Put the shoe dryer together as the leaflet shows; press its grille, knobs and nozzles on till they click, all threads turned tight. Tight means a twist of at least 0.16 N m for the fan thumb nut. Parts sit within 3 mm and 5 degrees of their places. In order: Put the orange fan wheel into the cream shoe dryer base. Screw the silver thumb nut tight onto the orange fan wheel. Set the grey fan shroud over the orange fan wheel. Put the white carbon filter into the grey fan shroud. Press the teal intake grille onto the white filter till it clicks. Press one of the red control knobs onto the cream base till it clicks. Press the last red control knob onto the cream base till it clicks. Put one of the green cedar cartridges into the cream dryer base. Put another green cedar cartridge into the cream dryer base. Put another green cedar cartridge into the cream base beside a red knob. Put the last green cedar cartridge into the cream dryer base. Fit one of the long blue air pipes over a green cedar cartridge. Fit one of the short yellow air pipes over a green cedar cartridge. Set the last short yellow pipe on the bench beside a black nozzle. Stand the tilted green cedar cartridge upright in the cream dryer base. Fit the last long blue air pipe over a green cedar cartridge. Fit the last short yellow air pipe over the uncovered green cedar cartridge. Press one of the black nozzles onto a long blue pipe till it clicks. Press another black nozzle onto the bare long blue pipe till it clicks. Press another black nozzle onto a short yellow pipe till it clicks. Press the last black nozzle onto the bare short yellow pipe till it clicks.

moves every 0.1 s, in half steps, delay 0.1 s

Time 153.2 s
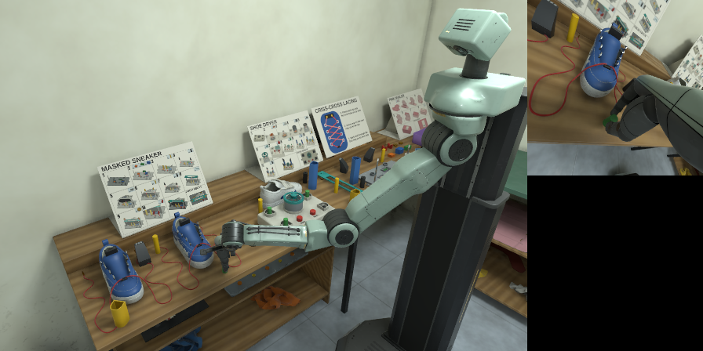C528 R456727502500600502474498596005t520537649i521572650m508552583r487548574e554670480

R547442537500494500500m500500496r500501497
R560460549500494500500
R569468558501492498500m500500497r500501497
R577470564501492498500m500501498
R582472568501494498500
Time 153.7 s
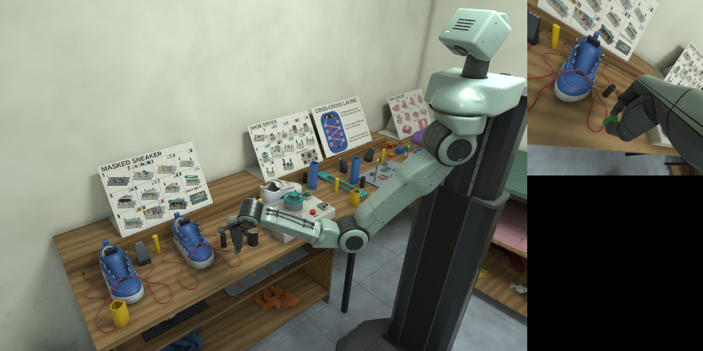C528 R469711513498600502468497595006t520537649i521571650m508553578r486550569e566681485

R582472568501494498500m500501499r500501499
R580470566500492497500
R580470566500492497500
R580474566501492498500
R582478568501492498500
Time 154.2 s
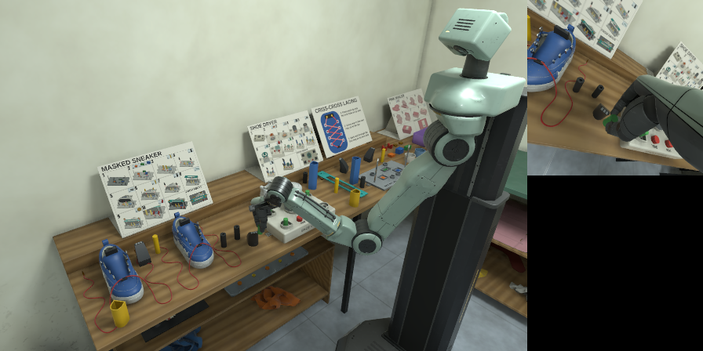C528 R492703532498600502461497592006t520537649i521571650m508554576r486551567e582690493

R583482569501492498500
R583488569500492500500
R583494569498494499500
R582498568500494497500
R582500568501492498500
